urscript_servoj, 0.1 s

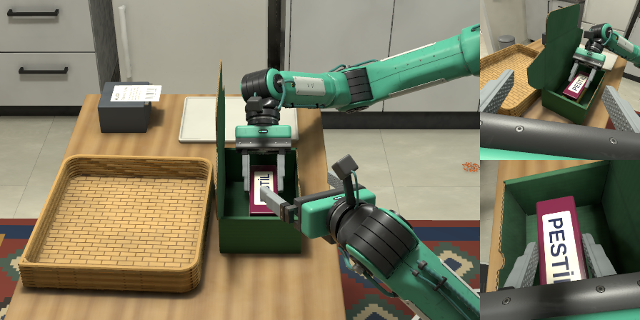R joints 58 19 -47 89 -95 75 -35, 635 59 76, 1 76 -65, 100 -2 -1, 55. L joints 40 61 -8 106 119 -63 140, 587 336 281, 44 -87 -20, -90 -44 -9, 110. Torso joints 505. Base. Camera 674 1293 999, 0 -82 -57, -100 0 -1
servoj([1.0163, 0.3242, -0.8234, 1.5592, -1.6508, 1.3133, -0.6087]) # right
rq_move(128) # right
servoj([0.6942, 1.0582, -0.1399, 1.8494, 2.0727, -1.1007, 2.4410]) # left
rq_move(0) # left
set_torso([0.505])
set_base([0.000, 0.000, 0.0000])

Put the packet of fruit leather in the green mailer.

servoj([1.0033, 0.3255, -0.8290, 1.5558, -1.6572, 1.3006, -0.6210]) # right
rq_move(135) # right
servoj([0.6927, 1.0583, -0.1385, 1.8492, 2.0735, -1.1007, 2.4400]) # left
set_base([0.000, 0.000, 0.0004])
